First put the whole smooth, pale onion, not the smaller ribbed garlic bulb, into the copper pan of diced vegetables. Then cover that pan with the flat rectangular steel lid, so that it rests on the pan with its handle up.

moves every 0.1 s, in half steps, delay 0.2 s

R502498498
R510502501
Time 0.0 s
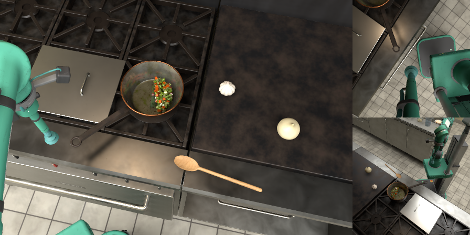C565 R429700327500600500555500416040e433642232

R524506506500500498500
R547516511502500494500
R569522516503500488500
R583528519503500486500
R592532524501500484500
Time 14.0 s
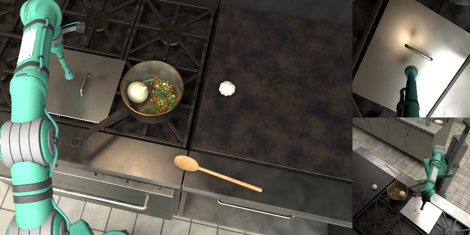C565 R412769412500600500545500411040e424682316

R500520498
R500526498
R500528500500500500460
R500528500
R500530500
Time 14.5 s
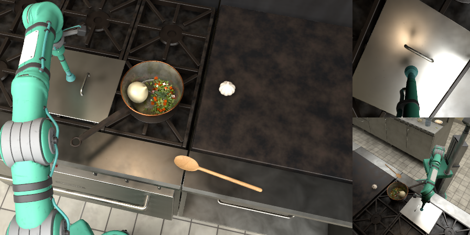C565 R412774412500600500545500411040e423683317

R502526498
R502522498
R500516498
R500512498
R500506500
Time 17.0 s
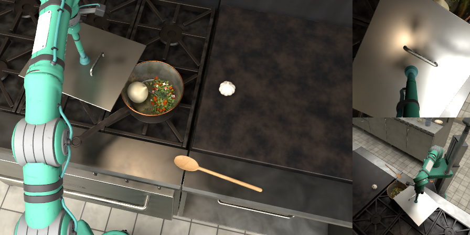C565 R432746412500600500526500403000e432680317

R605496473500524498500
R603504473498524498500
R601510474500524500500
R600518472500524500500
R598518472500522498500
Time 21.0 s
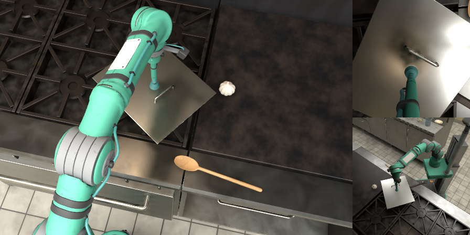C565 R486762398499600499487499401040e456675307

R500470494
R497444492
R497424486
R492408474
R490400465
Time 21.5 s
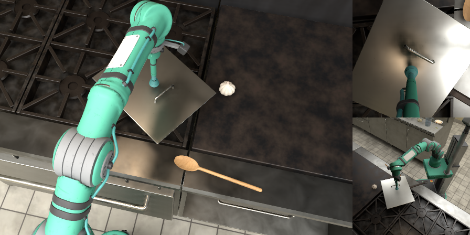C565 R486753397499600500487500401040e456674306

R485404457
R485420453
R487442459
R492460470
R497482484
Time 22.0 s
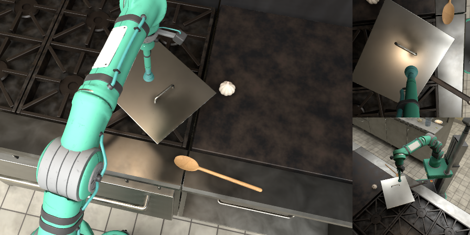C565 R482730388499600500487500401040e453664297

R500494494
R500498498
hold
hold
hold
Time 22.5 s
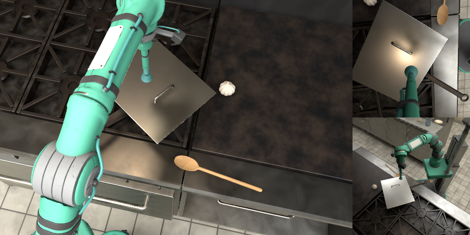C565 R482727385499600500487499401040e452662294

hold
hold
hold
hold
hold
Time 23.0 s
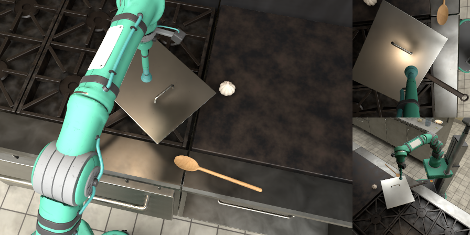C565 R482727385499600499487499401040e452662295

hold
hold
hold
hold
R498498496
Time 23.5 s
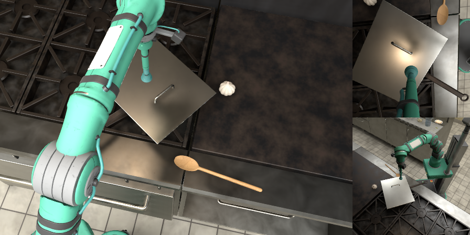C565 R482727385499600499487499401040e452662295

hold
hold
hold
hold
hold
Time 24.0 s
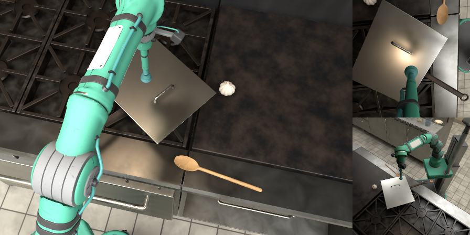C565 R481727385499600499487499401040e452662294

hold
hold
hold
hold
hold
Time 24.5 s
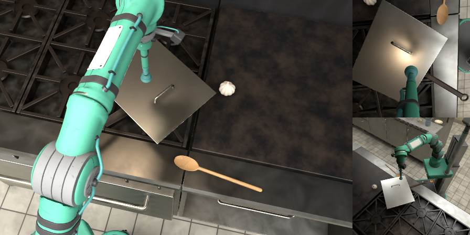C565 R481727385499600499487499401040e452662294

done
